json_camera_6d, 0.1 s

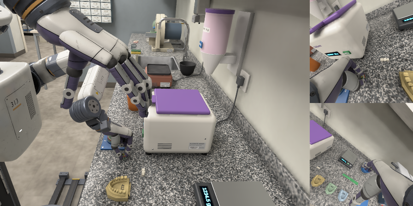R -78 -1 329, -5 89 46, 100 1 7, 96, tips 15 -12 123, 21 106 124, 4 106 125, -13 107 122, -28 104 102. L -111 185 748, 3 95 32, -81 22 -54, 0, tips 15 -36 124, 16 -56 126, 7 -45 62, -10 -42 56, -22 -42 51. Camera 529, 5 -89 -46
{"right": {"position": [-0.078, -0.001, 0.329], "rotation": [-0.060, -0.462, 0.885, 0.997, 0.014, 0.075], "gripper": 0.096, "thumb": [0.015, -0.012, 0.123], "index": [0.021, 0.106, 0.124], "middle": [0.004, 0.106, 0.125], "ring": [-0.013, 0.107, 0.122], "little": [-0.028, 0.104, 0.102]}, "left": {"position": [-0.111, 0.185, 0.748], "rotation": [0.583, 0.245, -0.774, -0.811, 0.215, -0.543], "gripper": 0.000, "thumb": [0.015, -0.036, 0.124], "index": [0.016, -0.056, 0.126], "middle": [0.007, -0.045, 0.062], "ring": [-0.010, -0.042, 0.056], "little": [-0.022, -0.042, 0.051]}}

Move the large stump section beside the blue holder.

{"right": {"position": [-0.078, -0.001, 0.329], "rotation": [-0.060, -0.462, 0.885, 0.997, 0.014, 0.075], "gripper": 0.096, "thumb": [0.015, -0.012, 0.123], "index": [0.021, 0.106, 0.124], "middle": [0.004, 0.106, 0.125], "ring": [-0.013, 0.107, 0.122], "little": [-0.028, 0.104, 0.102]}, "left": {"position": [-0.111, 0.185, 0.748], "rotation": [0.584, 0.245, -0.774, -0.811, 0.215, -0.544], "gripper": 0.003, "thumb": [0.015, -0.032, 0.124], "index": [0.016, -0.059, 0.126], "middle": [0.006, -0.045, 0.062], "ring": [-0.010, -0.042, 0.057], "little": [-0.021, -0.041, 0.051]}}
